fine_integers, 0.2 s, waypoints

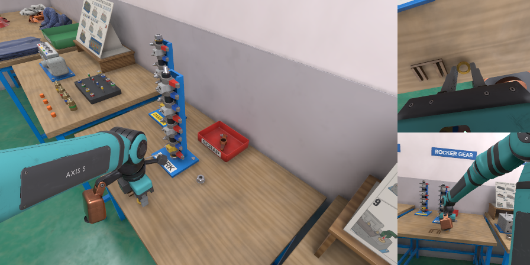R 480 339 31, 0 0 -100, 11 -99 0, 31. Base. Camera 406 -83 633, 43 63 -65, 82 -57 0
47955,33939,3098,31338,1705,-70,3073,0,0,0

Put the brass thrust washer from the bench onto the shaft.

48606,34937,8877,31328,1699,-66,2111,-6,-2,0
